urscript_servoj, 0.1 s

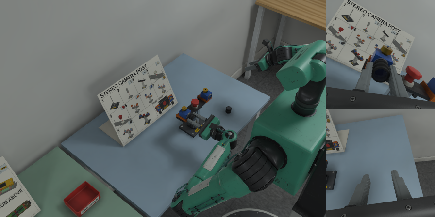R joints 75 102 -92 134 44 -37 -129, 477 -451 258, 74 7 -67, 8 -100 -1, 40. L joints 29 14 -81 109 -58 -85 -80, 521 -37 173, 100 1 0, 1 -95 31, 29. Torso joints 718. Base. Camera -154 943 1444, 46 -53 -71, -75 -66 0
servoj([1.3113, 1.7725, -1.6133, 2.3420, 0.7596, -0.6469, -2.2517]) # right
rq_move(162) # right
servoj([0.5116, 0.2464, -1.4088, 1.8980, -1.0101, -1.4864, -1.4017]) # left
rq_move(187) # left
set_torso([0.718])
set_base([0.000, 0.000, 0.0000])

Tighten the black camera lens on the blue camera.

servoj([1.3113, 1.7742, -1.6132, 2.3431, 0.7599, -0.6462, -2.2521]) # right
servoj([0.5908, 0.2555, -1.4914, 1.9012, -0.9569, -1.5592, -1.8231]) # left
rq_move(215) # left
set_base([0.000, 0.000, 0.0001])
